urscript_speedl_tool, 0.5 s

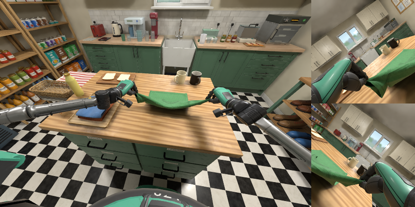R 290 384 422, -8 82 56, -10 -57 82, 0, tips 15 44 124, 23 49 125, 7 47 126, -12 47 122, -28 48 110. L -121 382 484, 23 81 53, -33 58 -75, 0, tips 13 -44 123, 22 -48 125, 4 -48 126, -12 -47 122, -27 -49 110. Base. Head 9 43. Camera 1418, 0 70 71, 100 0 0

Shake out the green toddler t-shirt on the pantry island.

speedl(in_tool([0.021, -0.112, 0.013, -0.02, 0.00, 0.00]), a=5) # right
rq_move(255) # right
set_thumb([0.000, 0.000, 0.000]) # right
set_index([0.000, 0.000, 0.000]) # right
set_middle([0.000, 0.000, 0.000]) # right
set_ring([0.000, 0.000, 0.000]) # right
set_little([0.000, 0.000, 0.000]) # right
speedl(in_tool([0.023, 0.113, 0.013, 0.00, 0.00, 0.00]), a=5) # left
rq_move(255) # left
set_thumb([0.000, 0.000, 0.000]) # left
set_index([0.000, 0.000, 0.000]) # left
set_middle([0.000, 0.000, 0.000]) # left
set_ring([0.000, 0.000, 0.000]) # left
set_little([0.000, 0.000, 0.000]) # left
set_base([0.000, 0.000, 0.000])
set_head([0.00, 0.00])
